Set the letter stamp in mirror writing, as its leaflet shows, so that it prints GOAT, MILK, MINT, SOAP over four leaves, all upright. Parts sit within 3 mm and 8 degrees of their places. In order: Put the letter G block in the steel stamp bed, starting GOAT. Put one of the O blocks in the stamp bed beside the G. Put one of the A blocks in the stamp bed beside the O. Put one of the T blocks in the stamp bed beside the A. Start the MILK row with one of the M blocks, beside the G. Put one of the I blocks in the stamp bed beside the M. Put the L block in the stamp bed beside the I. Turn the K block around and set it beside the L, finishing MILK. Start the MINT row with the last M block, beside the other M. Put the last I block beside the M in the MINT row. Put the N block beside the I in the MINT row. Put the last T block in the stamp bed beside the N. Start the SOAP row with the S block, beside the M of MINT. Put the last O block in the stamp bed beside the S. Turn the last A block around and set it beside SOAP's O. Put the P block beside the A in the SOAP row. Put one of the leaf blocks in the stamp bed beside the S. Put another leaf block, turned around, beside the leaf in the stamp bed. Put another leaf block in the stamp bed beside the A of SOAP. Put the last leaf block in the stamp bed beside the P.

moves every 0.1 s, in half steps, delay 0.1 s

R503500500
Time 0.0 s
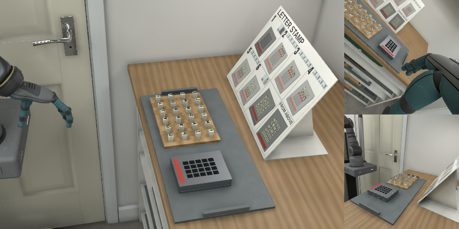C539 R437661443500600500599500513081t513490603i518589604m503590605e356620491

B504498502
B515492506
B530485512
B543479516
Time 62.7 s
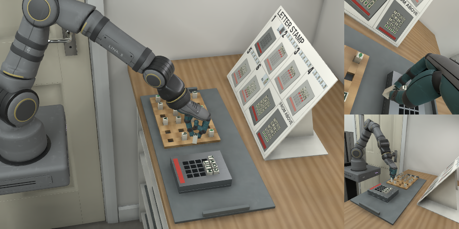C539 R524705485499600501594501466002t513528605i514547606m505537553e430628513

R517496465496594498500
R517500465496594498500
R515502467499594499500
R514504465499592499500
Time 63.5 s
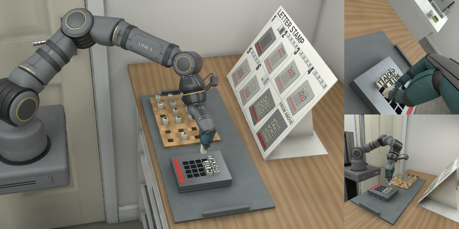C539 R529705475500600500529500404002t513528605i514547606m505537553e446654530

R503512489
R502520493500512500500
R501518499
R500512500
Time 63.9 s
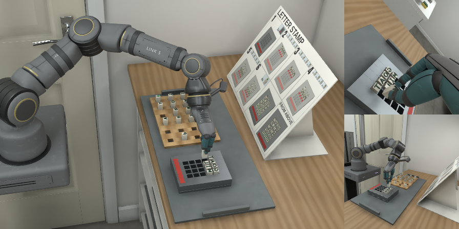C539 R529708474499600500519500402002t513528605i514547606m505537553e449657529

hold
hold
hold
R502504496500496500500
R502510496500494500500
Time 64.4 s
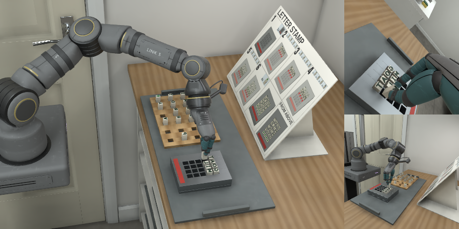C539 R529708474500600500519500402002t513528605i514547606m505537553e449657529

R502514496
R503516497
R501516499
R501514499t500512496
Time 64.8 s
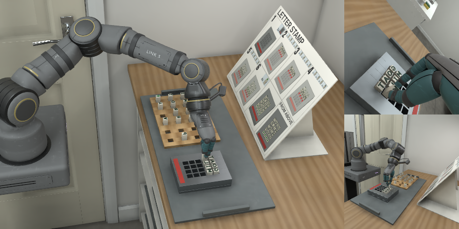C539 R529711474500600500521500402002t513528605i514547606m505537553e449658530

R500510500
hold
hold
hold
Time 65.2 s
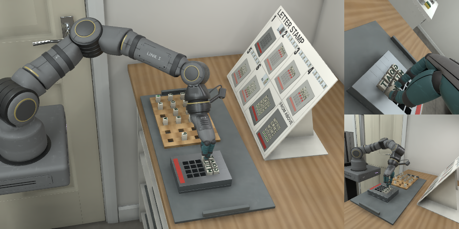C539 R529712474500600500521500402002t512528605i514547606m505537553e449658530

hold
R500502497t501506498i501493498
R500504497t500500501i500499500
Rt500499500i500501500
Rt500499500i500501500
Rt500499499i500503499
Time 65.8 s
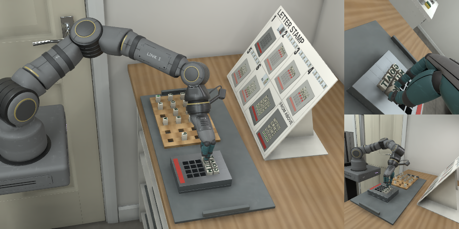C539 R529712474500600500521500402005t512526605i513548607m505537553e449658530

R500500500t500498499
R500492500t500492499i499511499m500500502
R500482503500498500500t501490500i499516499m500499506
R498480518500486500500t500493500m500500505e481488512
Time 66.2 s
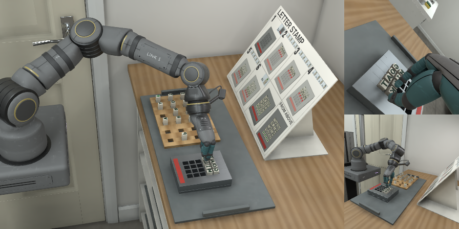C539 R529712474500600500521500402011t512522604i513554605m505537554e449658530

R494482541500470500500t501498500i500505500m500500503e465480524
R489488573500450500500t500501500i500499500m500500504
R484490597500434500500m500500504
R480492617500422500500i500498500
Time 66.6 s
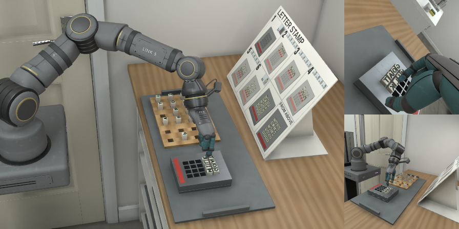C539 R528709481500600500537500407019t513518604i513562605m505537560e442654534

R478494627500414500500m500500502
R478498632501410501500
R479502634501410501500
R479506634501408501500
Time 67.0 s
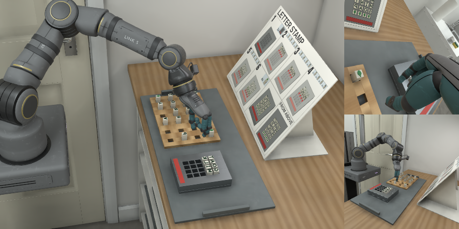C539 R525709500500600499574500433018t513518605i513561605m505537562e428643535

R479510634500408500500
R478514632501408501500
R480516631503410500500
R481516621503418500500
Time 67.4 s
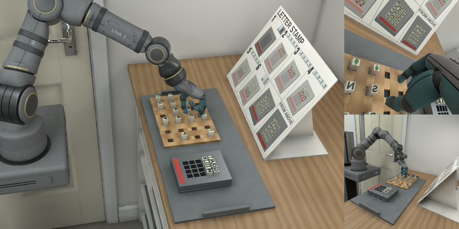C539 R521711521499600499597500476018t513518605i513561605m505537562e423633527

R485516607501428499500
R487512583501444499500
R491508558501460499500
R495504532503476500500
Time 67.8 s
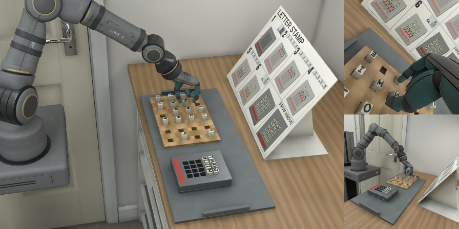C539 R519713538500600499599500514018t513518605i513561605m505537562e425629520

hold
R501500504501496501500
R501500499
hold
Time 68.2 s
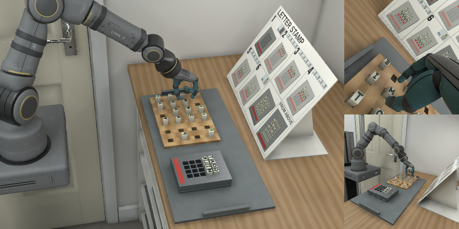C539 R518713541500600500598500521018t513518605i513561605m505537562e426629519

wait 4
R500500497
hold
hold
hold
R501510499t500503500i500498500
R501518499t500505500i500496500
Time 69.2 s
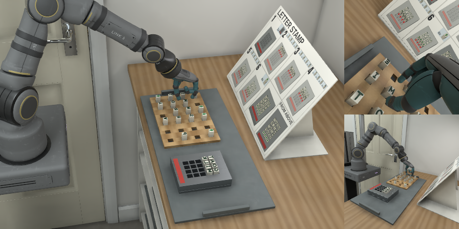C539 R518714540500600500598500521018t513518605i513561605m505537562e426629519

R501522499t500505500i500496500
R501518499t500505500i500496500
Rt500504500i500496500
Rt500504500i500496500
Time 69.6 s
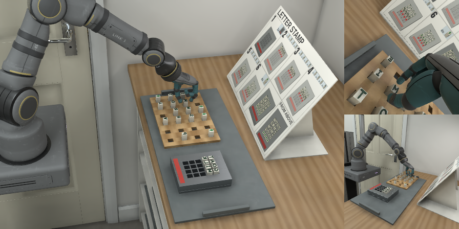C539 R518717540500600500598500521010t513524605i513556605m505537562e427630519

Rt500504500i500496500
Rt500504500i500495500
Rt500505500
R501498499t500505500i501495500
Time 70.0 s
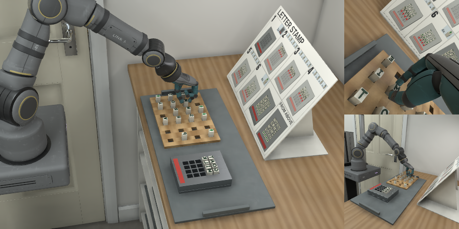C539 R518717540500600500598500521004t513528605i513552606m505537562e428630519

R501488499t500503499i501497499
R500474497t500506498i501493498m500500498e486496502
R502454490t501510496i502489496m500500497
R501442480t501511496i501490496
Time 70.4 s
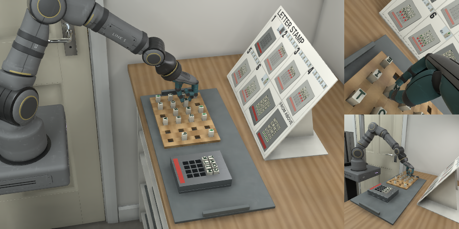C539 R518715540500600500598500521003t513529605i513551605m505537562e427629519

R504448458t501512496i502489496m500500497
R508464432m500500497
R514476400
R515482375500502500500m500500497
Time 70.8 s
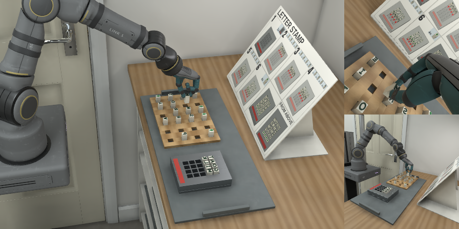C539 R519707532500600500598500521002t513529604i514550605m505537557e425626514

R517484356
R516486349
R517488348500502500500m500500498
R517492348
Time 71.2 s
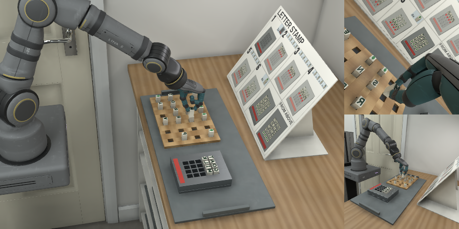C539 R522705509500600500598500520002t513529604i514551605m506537555e427623503

R517494348e527504461
R517498348500502500500m500501498
R517500348
R517504351
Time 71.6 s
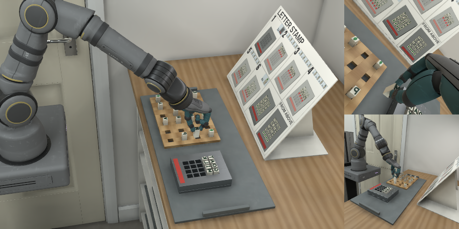C539 R524704489500600500598500519002t513529604i514551605m506537553e430624498

R515506360500502500500
R515508377
R511506406
R507506434499502499500t503511497
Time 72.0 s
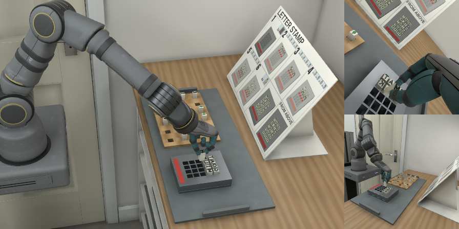C539 R527706466500600500598500519002t513529604i514551605m506538553e439628491

R503514462
R502522482
R502520493
hold
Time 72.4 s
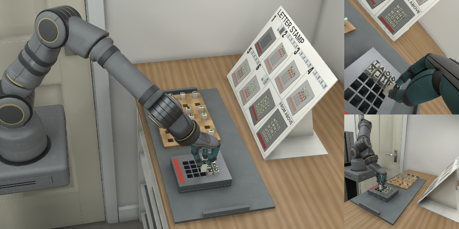C539 R528708461500600500598500518002t514529605i514550605m506538553e441629490

hold
hold
R500500500
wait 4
R501498501
hold
Rt500512496
hold
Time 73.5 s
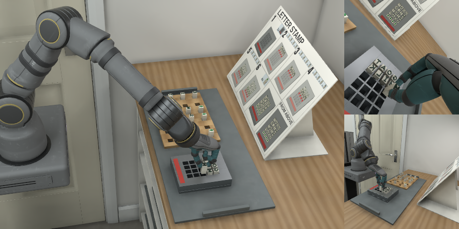C539 R528709461500600500598500518002t514529605i514550605m506538553e441629490

R500500500
hold
hold
R499504499
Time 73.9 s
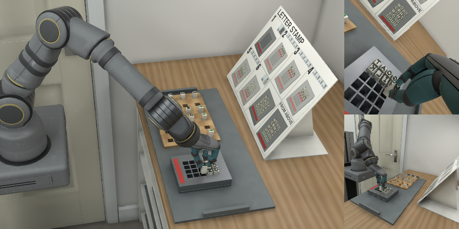C539 R528709462500600500598500518002t514530605i514551605m506538553e441629490

R499506499
R497510497
R499514499
R499516499
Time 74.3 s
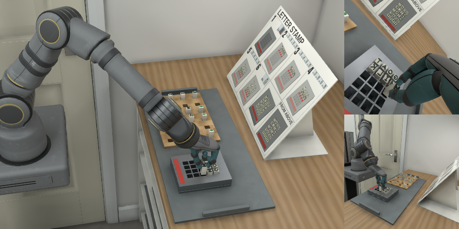C539 R528710461500600500598500518002t514530605i514551605m506538553e441629489

R500516500
hold
hold
hold
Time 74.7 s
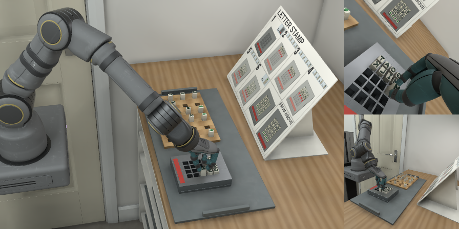C539 R527712461500600500598500518002t514530605i514551605m506538553e442630489

hold
R500502500t501506498i500495498
Rt500499500i500499500
R500504500i500501500
Rt500498500i500501500
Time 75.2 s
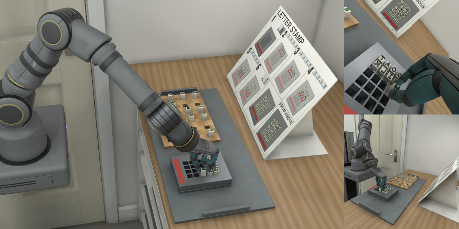C539 R527712461500600500598500518004t513528605i514552605m506538553e442630489

Rt500498500i500502500
R501498499t500497500i500503500
R501490499t500491500i500510500m500499504
R500482503i500512500m500500505
